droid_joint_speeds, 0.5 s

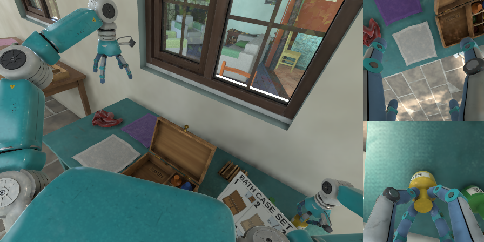R joints 73 102 -104 96 104 -55 -37, 345 -597 91, 1 0 -100, 77 64 1, 19, tips 0 -17 123, 16 0 124, 0 16 123, -17 0 123. L joints 121 55 -83 58 -65 115 -57, 499 282 506, 0 0 -100, 0 -100 0, 126, tips 0 73 123, 73 0 123, 0 -73 123, -73 0 123. Torso joints 462. Base. Camera -104 -91 811, 78 10 -61, 20 -97 10

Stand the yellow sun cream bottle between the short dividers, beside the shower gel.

[0.02, 0.02, 0.02, 0.01, 0.00, -0.04, 0.00, 0.97, 0.000, 0.006, -0.004, -0.010, 0.000, -0.007, 0.000, -0.007, -0.006, 0.009, 0.000, -0.006, 0.00, 0.00, 0.00, 0.00, 0.00, 0.00, 0.00, 0.00, 0.000, 0.000, 0.000, 0.000, 0.000, 0.000, 0.000, 0.000, 0.000, 0.000, 0.000, 0.000, 0.000, 0.000, 0.000, 0.000]
